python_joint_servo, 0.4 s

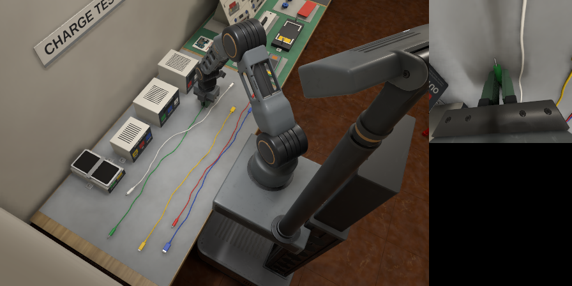R joints 31 44 108 0 28 60, 431 -222 13, 0 0 -100, -100 1 0, 9. Torso joints 541. Base. Camera 41 520 1050, 22 -48 -85, -88 -47 4
arm.servo_j([0.540, 0.776, 1.883, 0.004, 0.482, 1.041])
arm.gripper.move(0.009)
torso.move(0.541)
base.move(0.000, 0.000, 0.000)

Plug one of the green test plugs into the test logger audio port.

arm.servo_j([0.454, 0.668, 1.955, 0.002, 0.515, 0.825])
arm.gripper.move(0.000)
